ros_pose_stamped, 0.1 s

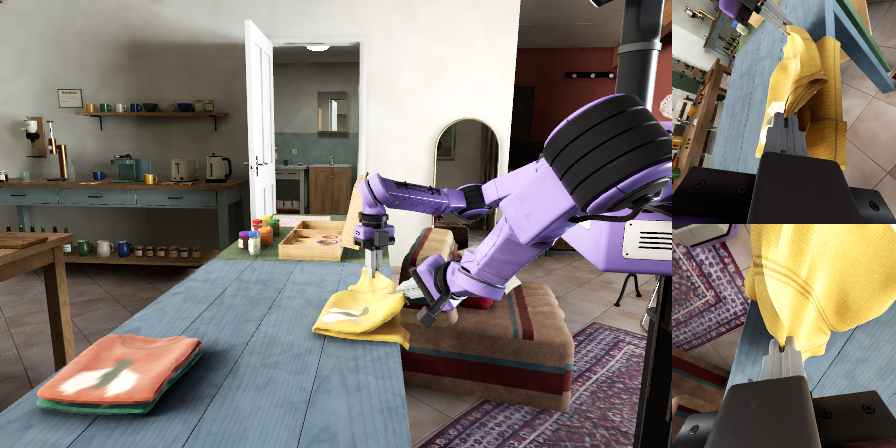R 564 -137 862, 0 0 -100, 76 65 0, 4. L 461 92 901, 64 -66 -40, -56 -4 -83, 3. Base. Camera 393 960 1197, 24 -95 -19, -97 -24 0
right_pose: {position: {x: 0.5635, y: -0.1374, z: 0.8621}, orientation: {x: 0.417, y: 0.909, z: 0.000, w: 0.002}}
right_gripper: {position: 0.0038}
left_pose: {position: {x: 0.4609, y: 0.0919, z: 0.9012}, orientation: {x: -0.477, y: 0.686, z: -0.542, w: 0.091}}
left_gripper: {position: 0.0026}
base: {forward: 0.0000, left: 0.0000, turn_left: 0.000}

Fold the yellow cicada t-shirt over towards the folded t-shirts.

right_pose: {position: {x: 0.5668, y: -0.1333, z: 0.8702}, orientation: {x: 0.443, y: 0.896, z: 0.000, w: 0.001}}
right_gripper: {position: 0.0043}
left_pose: {position: {x: 0.4731, y: 0.0954, z: 0.9189}, orientation: {x: -0.533, y: 0.652, z: -0.537, w: 0.044}}
left_gripper: {position: 0.0037}
base: {forward: 0.0002, left: 0.0000, turn_left: 0.000}
